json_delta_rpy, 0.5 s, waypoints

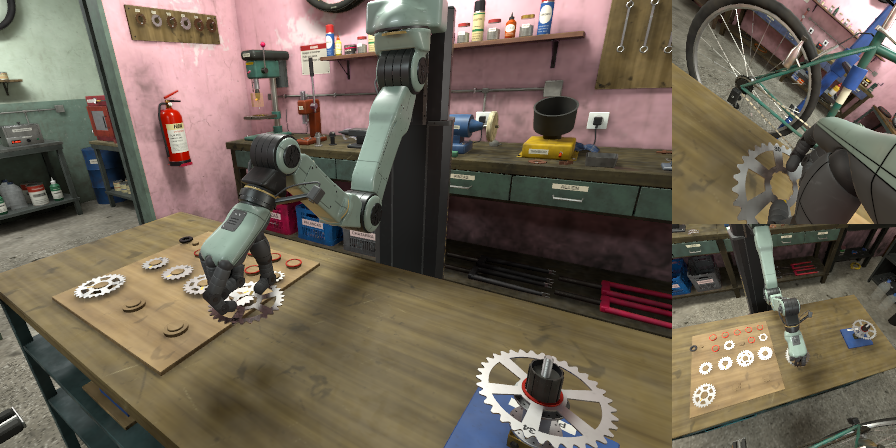R 725 -126 107, 2 -1 -100, 97 -25 2, 25, tips 22 26 129, 22 86 131, 8 52 83, -13 50 74. Base. Camera 1150 226 450, -86 -36 -37, -37 93 -5

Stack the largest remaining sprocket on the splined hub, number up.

{"arm": {"position": {"x": 18.6, "y": 188.4, "z": 30.6}, "rotation": {"roll": 0.3, "pitch": 0.6, "yaw": -14.0}, "grip": 0.09, "thumb": {"thumb_x": 0.6, "thumb_y": 3.0, "thumb_z": -0.8}, "index": {"index_x": 0.6, "index_y": -4.4, "index_z": -1.2}, "middle": {"middle_x": 0.0, "middle_y": 0.0, "middle_z": 0.3}, "ring": {"ring_x": 0.0, "ring_y": 0.0, "ring_z": -0.1}}}
